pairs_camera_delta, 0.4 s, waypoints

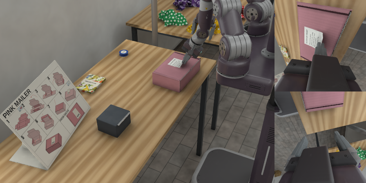R 365 -321 1892, -7 75 65, -86 -38 34, 94. L 259 -166 1818, -30 60 74, 78 60 -17, 0. Base. Camera 1076, -5 -80 -60

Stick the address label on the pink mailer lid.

R: position x=+0 y=+0 z=+0 rotation rx=+0.1 ry=+0.0 rz=+0.0 | L: position x=-2 y=+4 z=+5 rotation rx=-0.1 ry=+0.2 rz=-0.1 grip=-1 | base forward=+0 left=+0 turn_left=+0.0
